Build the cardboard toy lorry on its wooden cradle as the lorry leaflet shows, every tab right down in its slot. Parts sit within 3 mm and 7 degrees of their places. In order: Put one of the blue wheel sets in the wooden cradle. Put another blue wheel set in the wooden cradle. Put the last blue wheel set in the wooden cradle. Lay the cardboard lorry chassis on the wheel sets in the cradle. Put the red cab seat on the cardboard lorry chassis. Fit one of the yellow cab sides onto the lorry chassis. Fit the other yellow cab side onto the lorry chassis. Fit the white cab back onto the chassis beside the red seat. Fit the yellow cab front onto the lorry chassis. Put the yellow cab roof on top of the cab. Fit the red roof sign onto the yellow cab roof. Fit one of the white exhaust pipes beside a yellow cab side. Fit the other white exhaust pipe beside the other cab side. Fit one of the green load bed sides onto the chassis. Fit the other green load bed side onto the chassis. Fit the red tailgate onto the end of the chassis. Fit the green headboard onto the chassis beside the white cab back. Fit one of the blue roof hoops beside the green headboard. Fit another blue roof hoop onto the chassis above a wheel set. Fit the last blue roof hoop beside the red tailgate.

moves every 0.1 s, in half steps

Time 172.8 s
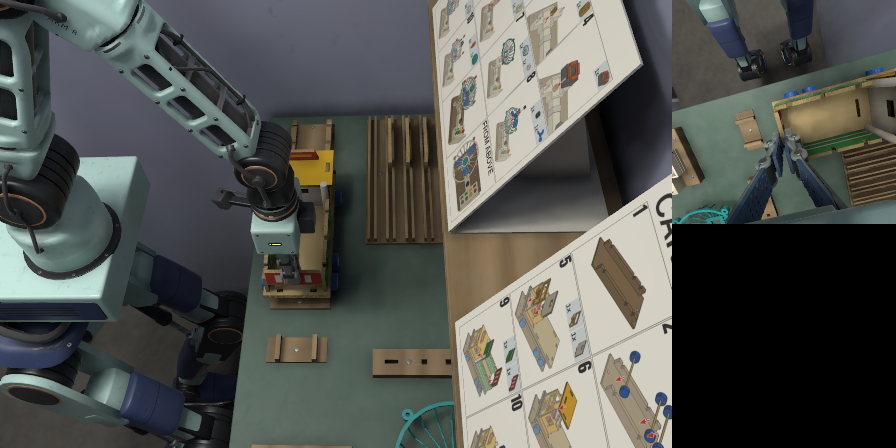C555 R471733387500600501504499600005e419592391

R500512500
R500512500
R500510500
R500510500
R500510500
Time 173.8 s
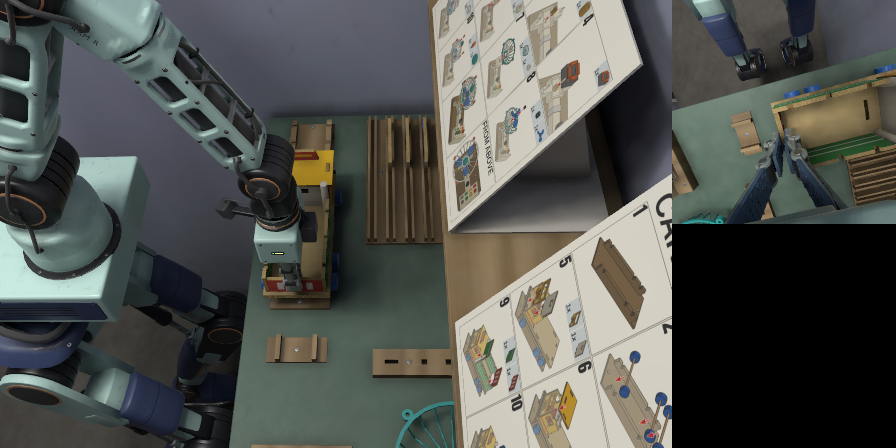C555 R471739387500600501504499600005e424594391

hold
hold
R500500500
hold
hold
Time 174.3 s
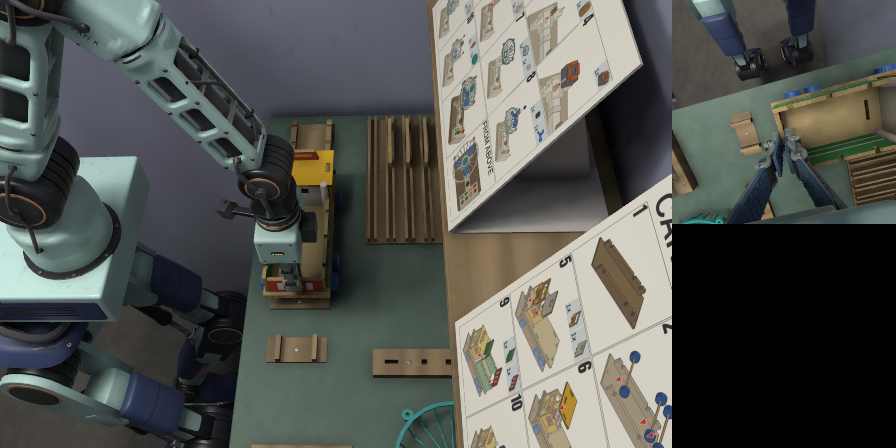C555 R471739387500600501504499600005e425594391

hold
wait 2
R500502500500500500510
R500502500500500500507
hold
hold
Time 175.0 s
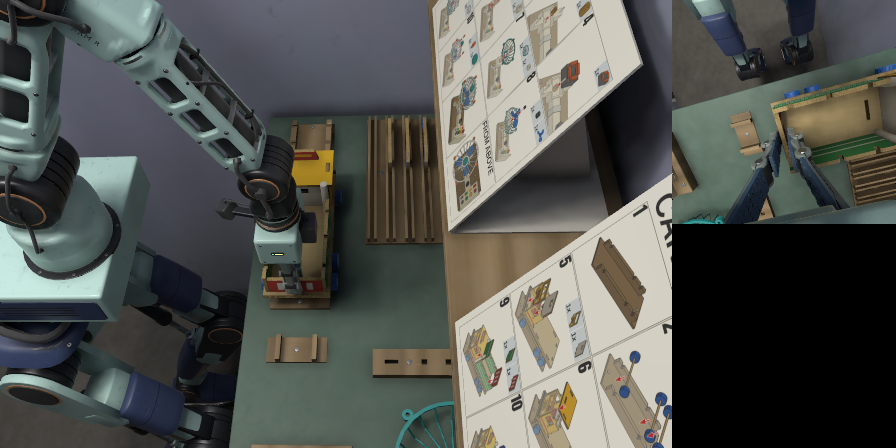C555 R471739387500600501504499600013e425594391

hold
hold
R498482500
R498466500
R501456504500496500500
R509456512500492500500
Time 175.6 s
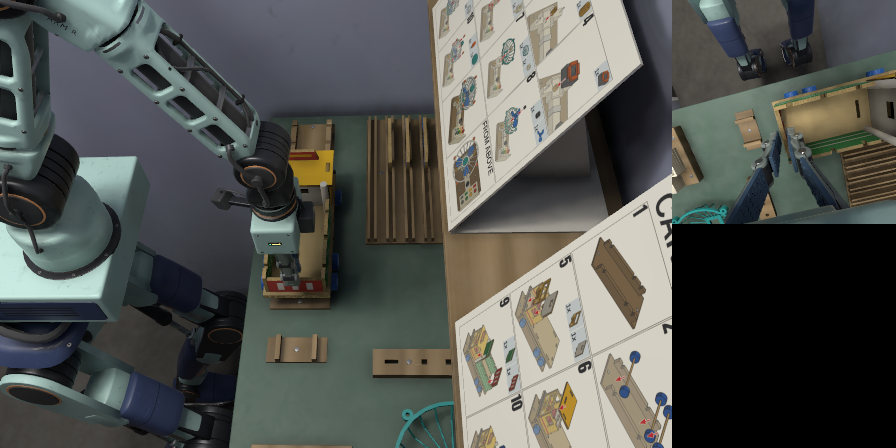C555 R471732388501600501502499600013e419592391

R527466535499482496500
R544482557498470491500
R560494578498458489500
R571498590497450487503
R572498597495448487500
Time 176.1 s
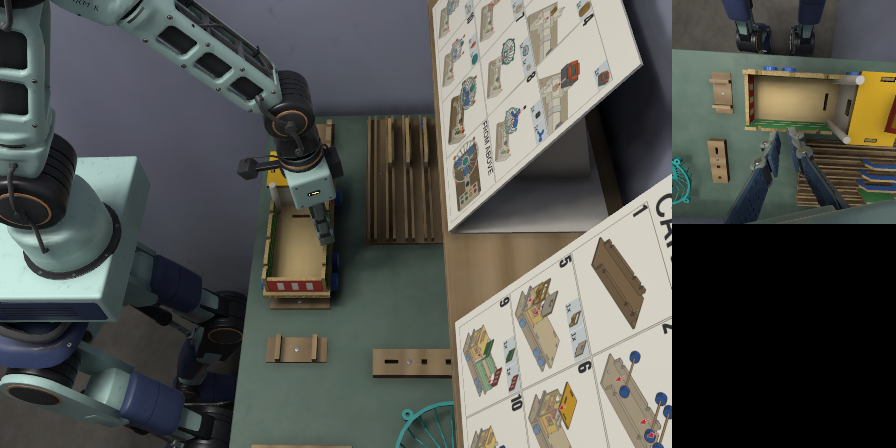C555 R486728406509600500467503594016e420592395

R573498601493446484500
R572500597493448484500
R573502599493448484503
R572504597491448486500
R573506599487448485500
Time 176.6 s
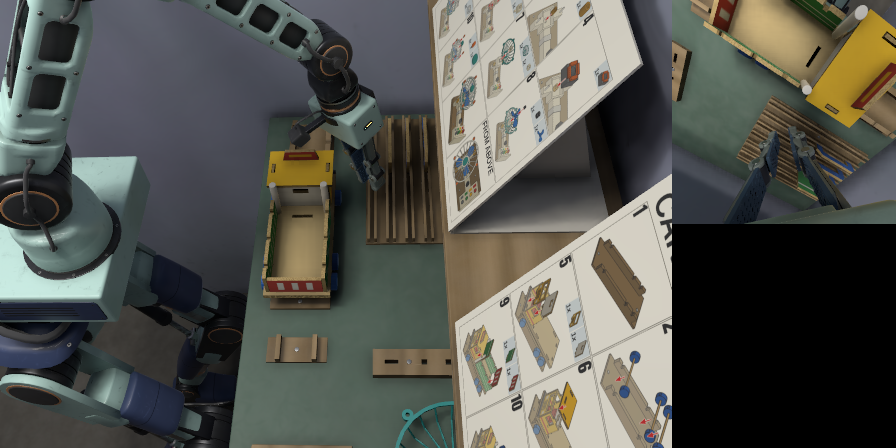C555 R505728433522597499428517567019e431598405

R576506598487448485500
R576508598485448484500
R574508595485450484500
R572508595483450484500
R571508590485454486500
